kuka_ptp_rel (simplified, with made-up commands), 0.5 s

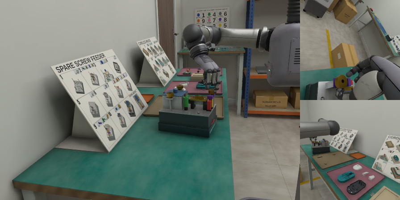R joints 96 11 94 97 -59 -68 -45, 330 169 141, 0 -1 -100, -61 79 -1, 18, tips 12 18 104, 13 61 105, 5 37 62, -8 34 55. Torso joints 690. Base. Camera 299 1001 369, 27 -91 -30, -96 -27 -6

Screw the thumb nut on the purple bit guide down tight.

PTP_REL {A1 -0.63, A2 -2.59, A3 -0.19, A4 -3.78, A5 1.79, A6 -4.75, A7 -7.79}
GRIP(18.1)
